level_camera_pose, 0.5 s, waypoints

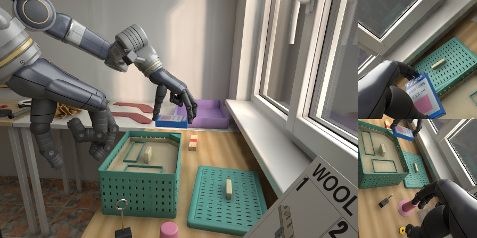R -141 150 294, 0 100 0, 75 0 66, 38, tips 15 20 124, 24 73 126, 7 73 125, -10 40 66, -22 39 60. L -12 192 616, 2 100 1, -99 2 15, 86, tips 15 5 125, 24 -96 126, 6 -96 126, -10 -42 56, -22 -42 51. Base. Camera 403, 1 30 95, 100 -2 0
R465537323500600500575500566038t500500500i500500500m500500500r500500500l500500500 L497548404502600501401502515086t500500500i500500500m500500500r500500500l500500500 B500500500

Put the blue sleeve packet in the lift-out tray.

L482560383503600501400503507071t501490502i500506501m500506500r499499499l501501500
